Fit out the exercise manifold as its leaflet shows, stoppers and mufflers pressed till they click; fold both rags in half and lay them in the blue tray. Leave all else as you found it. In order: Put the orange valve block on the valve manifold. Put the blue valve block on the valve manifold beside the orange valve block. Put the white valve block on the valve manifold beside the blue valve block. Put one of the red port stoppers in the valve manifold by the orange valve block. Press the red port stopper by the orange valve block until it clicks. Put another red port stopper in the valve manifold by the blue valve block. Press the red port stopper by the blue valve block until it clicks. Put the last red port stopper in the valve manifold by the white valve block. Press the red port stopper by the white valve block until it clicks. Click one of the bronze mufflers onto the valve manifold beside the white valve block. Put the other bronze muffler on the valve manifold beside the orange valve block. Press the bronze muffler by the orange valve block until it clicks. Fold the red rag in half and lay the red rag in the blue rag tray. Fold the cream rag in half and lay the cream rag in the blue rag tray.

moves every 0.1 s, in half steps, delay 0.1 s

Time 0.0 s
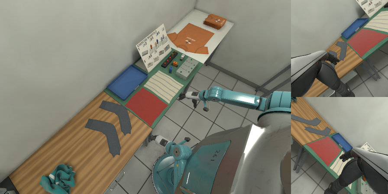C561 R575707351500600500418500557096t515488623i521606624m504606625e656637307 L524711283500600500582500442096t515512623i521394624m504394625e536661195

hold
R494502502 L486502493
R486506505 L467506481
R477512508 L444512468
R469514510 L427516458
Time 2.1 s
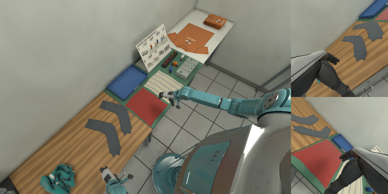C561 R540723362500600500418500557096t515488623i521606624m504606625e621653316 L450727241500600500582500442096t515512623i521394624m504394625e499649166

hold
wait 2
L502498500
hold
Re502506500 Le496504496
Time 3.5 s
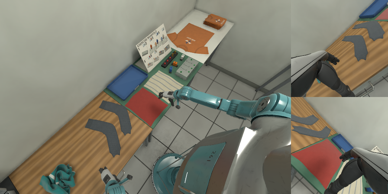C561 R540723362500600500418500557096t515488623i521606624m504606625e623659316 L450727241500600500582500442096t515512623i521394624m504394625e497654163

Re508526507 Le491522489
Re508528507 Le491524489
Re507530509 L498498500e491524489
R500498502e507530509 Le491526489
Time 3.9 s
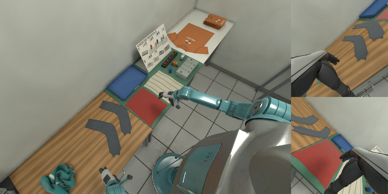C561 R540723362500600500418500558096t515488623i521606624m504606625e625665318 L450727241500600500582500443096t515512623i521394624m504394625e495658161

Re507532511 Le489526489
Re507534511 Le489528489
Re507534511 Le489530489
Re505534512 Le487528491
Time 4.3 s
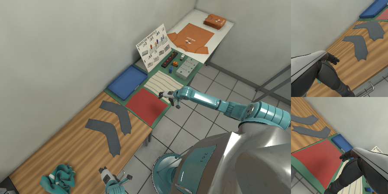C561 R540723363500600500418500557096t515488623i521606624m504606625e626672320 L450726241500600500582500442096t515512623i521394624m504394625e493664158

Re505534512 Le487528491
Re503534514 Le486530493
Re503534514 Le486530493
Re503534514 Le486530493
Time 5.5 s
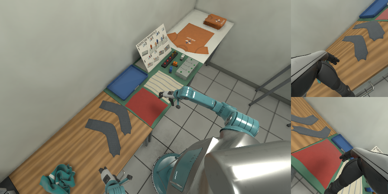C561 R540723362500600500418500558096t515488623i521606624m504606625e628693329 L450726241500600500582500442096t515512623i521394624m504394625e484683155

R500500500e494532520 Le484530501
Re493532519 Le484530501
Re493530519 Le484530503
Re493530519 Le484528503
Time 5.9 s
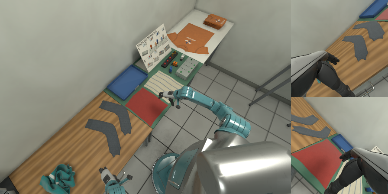C561 R540723362500600500418500557096t515488623i521606624m504606625e626700333 L450726241500600500582500443096t515512623i521394624m504394625e481689155

Re491528519 Le484528505
Re490528521 Le484528505
Re490528521 Le482528505
Re488528521 Le481530507
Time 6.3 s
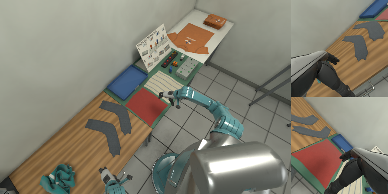C561 R540723362500600500418500557096t515488623i521606624m504606625e625706337 L450726241500600500582500442096t515512623i521394624m504394625e477696156

Re488528523 L500502500e481530509
R500502500e488526523 Le481530509
Re489522519 Le483524509
Re491518517 Le485520507
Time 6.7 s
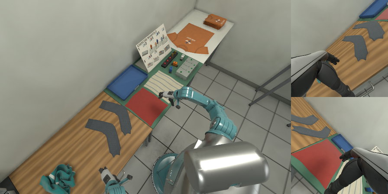C561 R540723362500600500418500557096t515488623i521606624m504606625e622712342 L450727241500600500582500443096t515512623i521394624m504394625e473702157

Re491514513 Le487516507
Re493514512 Le490516505
Re493510512 Le492514505
hold
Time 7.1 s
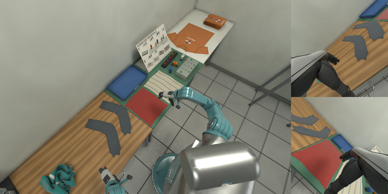C561 R540723362500600500418500557096t515488623i521606624m504606625e620715345 L450726241500600500582500443096t515512623i521394624m504394625e470706159

R500502500e495508508 L500502500e494510504
Re495508508 Le494510504
hold
hold
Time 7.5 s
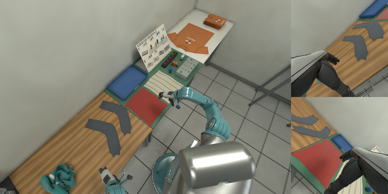C561 R540723362500600500418500557096t515488623i521606624m504606625e619717346 L450727241500600500582500442096t515512623i521394624m504394625e469708159

hold
hold
hold
B500499500
B501495500
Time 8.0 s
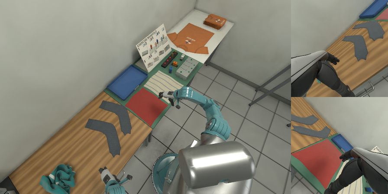C561 R540723362500600500418500557096t515488623i521606624m504606625e619717347 L450727241500600500582500442096t515512623i521394624m504394625e469708160

B502488499
B503481499
B503475499
B504470499
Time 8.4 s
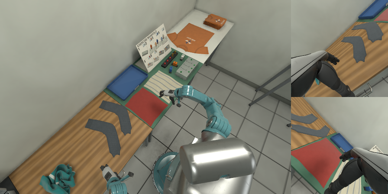C561 R542723367500600500418500558096t515488623i521606624m504606625e622717351 L452727245500600500582500442096t515512623i521394624m504394625e471708164

B505464498
B506458498
B507453498
B507449497
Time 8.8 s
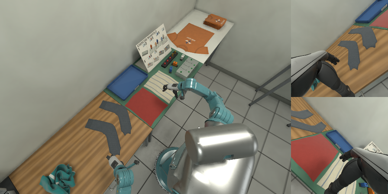C561 R551723381500600500419500558096t515488623i521606624m504606625e630717365 L459727260500600500581500442096t515512623i521394624m504394625e478708179

B508445497
B508442497
B509438497
B509435497
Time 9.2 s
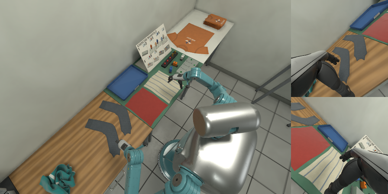C561 R563723404500600500419500559096t515488623i521606624m504606625e642717386 L471727283500600500581500441096t515512623i521394624m504394625e489708202

B509433497
B510432497
B510431497
B510430497
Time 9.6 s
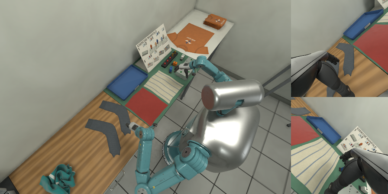C561 R579723431500600500420500560096t515488623i521606624m504606625e657717413 L486727311500600500580500440096t515512623i521394624m504394625e502708230

B510430496
B509431496
B509433497
B509435497
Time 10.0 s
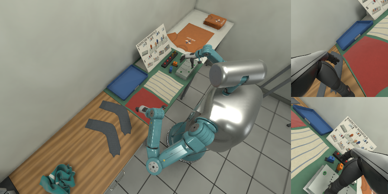C561 R596723459500600500420500560096t515488623i521606624m504606625e674717440 L501727341500600500580500440096t515512623i521394624m504394625e517708259

B509438497
B509441497
B508444497
B507448498
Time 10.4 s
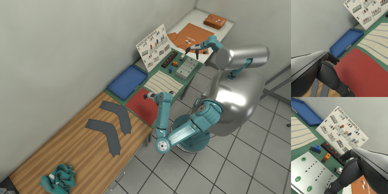C561 R611723484500600500421500561096t515488623i521606624m504606625e689717465 L515727367500600500579500439096t515512623i521394624m504394625e530708285

B507453498
B506458498
B505463498
B504468498
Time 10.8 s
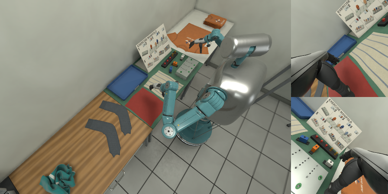C561 R623723504500600500421500562096t515488623i521606624m504606625e701717483 L526727387500600500579500438096t515512623i521394624m504394625e541708305

B504474499
B503481499
B502487499
B501493500
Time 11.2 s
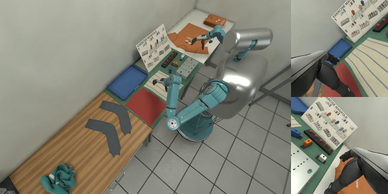C561 R629723514500600500422500562096t515488623i521606624m504606625e707717494 L532727398500600500578500438096t515512623i521394624m504394625e546708316

hold
hold
hold
hold
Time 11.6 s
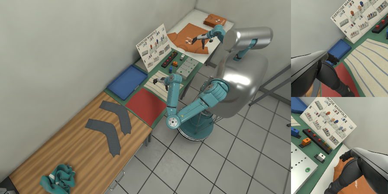C561 R630723515500600500422500562096t515488623i521606624m504606625e708717495 L533727399500600500578500438096t515512623i521394624m504394625e547708317

hold
hold
hold
R481508491t500502501i500498501m500498500
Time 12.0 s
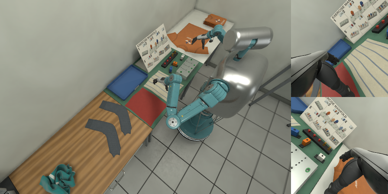C561 R630723515500600500422500562096t515488623i521606624m504606625e708717495 L533727399500600500578500438096t515512623i521394624m504394625e547708317

R459518481500498500500t500507501i500493501m500492500
R438528473500496500500t500511501i500489501m500488500
R422534466t500512501i500487500m500488500
R415536461500496502500t500512500i500489500m500488500
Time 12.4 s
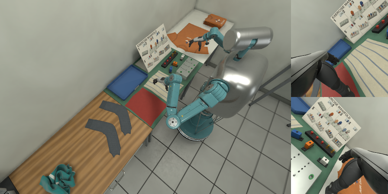C561 R620728511501600500421501561085t515497624i521596626m504597625e702718496 L533727399500600500578500438096t515512623i521394624m504394625e547708317

R413538459500496502500t500512500i500489500m500488500
R413538459500496500500t500510500i500494500m500496500
R411538459500496500500t500501500i500499500m500499500
R411538459500496502500t500502500i500498500m500499500
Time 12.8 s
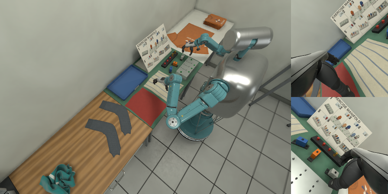C561 R602736503501600500419501559061t515510625i521585625m504586625e685724495 L533727399500600500578500438096t515512623i521394624m504394625e547708317

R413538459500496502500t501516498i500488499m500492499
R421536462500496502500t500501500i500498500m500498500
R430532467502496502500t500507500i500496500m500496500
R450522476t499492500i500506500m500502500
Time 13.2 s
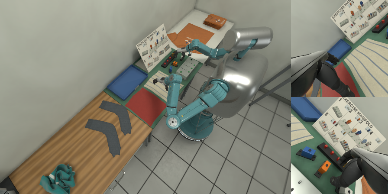C561 R584744494501600500417501556050t516516624i521579625m504582625e669728490 L533727399500600500578500438096t515512623i521394624m504394625e547708317

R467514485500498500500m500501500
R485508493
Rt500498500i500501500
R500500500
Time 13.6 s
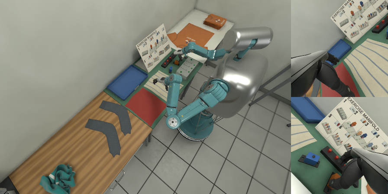C561 R578746491501600500417501555058t515511624i521583625m504583625e663729487 L533727399500600500578500438096t515512623i521394624m504394625e547708317

hold
hold
R511500511500500502500
R521500520
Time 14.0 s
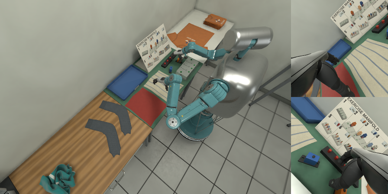C561 R578746492500600500417500555058t515510624i521583625m504583625e663729487 L533727399500600500578500438096t515512623i521394624m504394625e547708317

R520500522
R515500515
R509500509
hold
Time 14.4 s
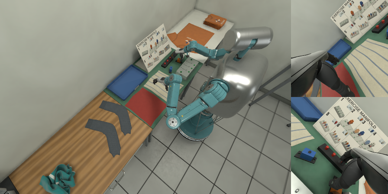C561 R582746496500600500417500555058t515510624i521583625m504583625e668729489 L533727399500600500578500438096t515512623i521394624m504394625e547708317

hold
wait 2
R511500511500496500500
R522500522500492500500
R532500530500488500500
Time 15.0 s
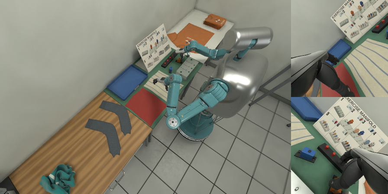C561 R582746496500600500416500554058t515510624i521583625m504583625e669729489 L533727399500600500578500438096t515512623i521394624m504394625e547708317

R534500531500488500500
R528500524500490500500
R519500515
R509500509500496500500
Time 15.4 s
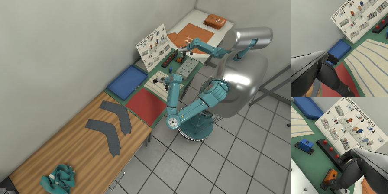C561 R589746502500600500412500547058t515510624i521583625m504583625e678727493 L533727399500600500578500438096t515512623i521394624m504394625e547708317

hold
hold
hold
hold
R498508500t500506500i500495500m500495500
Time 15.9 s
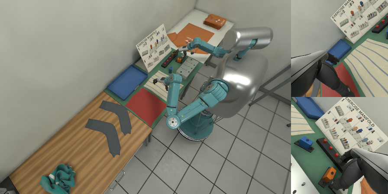C561 R590746503500600500411500546058t515510624i521583625m504583625e679726493 L533727399500600500578500438096t515512623i521394624m504394625e547708317

R498520500
R500530500498502498500i500495500m500495500
R500532500t500504500i500495500m500495500
R500532500500500500500t500504500i500495500m500495500
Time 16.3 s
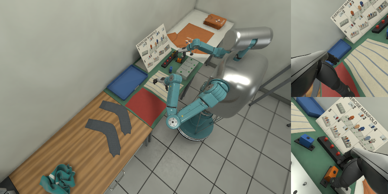C561 R590751503501600499412501547048t515516624i521578625m504578625e680727492 L533727399500600500578500438096t515512623i521394624m504394625e547708317

R500530500i500495500m500495500
R500524500t500504500i500495500m500495500
R500516500t500504500i500495500m500495500
R500508500t500499500i500495500m500495500
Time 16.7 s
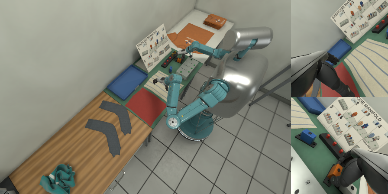C561 R590757503500600500411500546038t515519624i521572625m504572625e681729491 L533727399500600500578500438096t515512623i521394624m504394625e547708317

Rt500505499i500497499m500499499
R502504500t501518496i500490497m500496498
Rt503531491i499484495m500493497
Rt503532490i499481494m500491497
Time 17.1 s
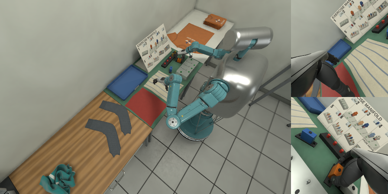C561 R590757503500600500411500546035t515520624i521570625m504571625e682729490 L533727399500600500578500438096t515512623i521394624m504394625e547708317

R500498500t503532490i499480494m500489497
R500480502
R500456502
R498430500500504500500
R498414496500508500500
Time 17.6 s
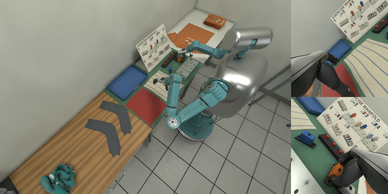C561 R590753504500600500411500546034t515521624i521570625m504571625e681728491 L533727399500600500578500438096t515512623i521394624m504394625e547708317

R502418472500510500500
R508432446500512500500
R512460421500514500500
R513484407500512498500
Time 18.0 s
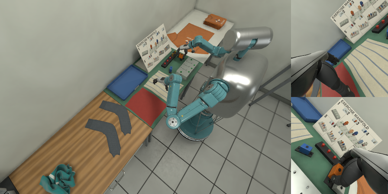C561 R591736498500600500415500553034t515521624i521570625m504571625e674726494 L533727399500600500578500438096t515512623i521394624m504394625e547708317

R514496401500512498500
R513502403500512500500
R513518415498510500500
R511532435498506498500
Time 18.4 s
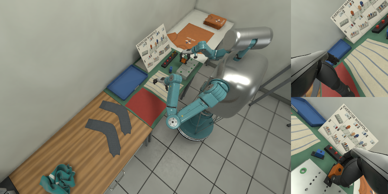C561 R594734478500600500420500560034t515521624i521570625m504571625e667730486 L533727399500600500578500438096t515512623i521394624m504394625e547708317

R505534464
R501530486
R500518498
hold
